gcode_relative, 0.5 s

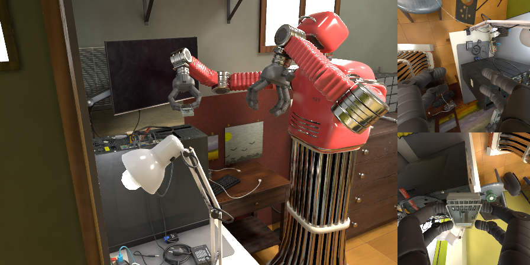R 599 -96 457, 5 54 -84, -99 10 0, 40, tips 19 -28 131, 18 28 130, -18 27 130, -18 -27 131. L 400 210 508, 34 0 -94, 94 0 34, 64, tips 18 40 141, 18 -40 141, -18 -40 141, -18 40 141. Camera 841 1113 758, -22 -92 -31, -97 24 -3

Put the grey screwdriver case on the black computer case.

T1 G91 G1 X-3.4 Y66.5 Z-26.7 A-0.5 B-0.1 C14.3 S25.1
T2 G91 G1 X0.0 Y0.0 Z0.0 A0.0 B0.0 C0.0 S63.8
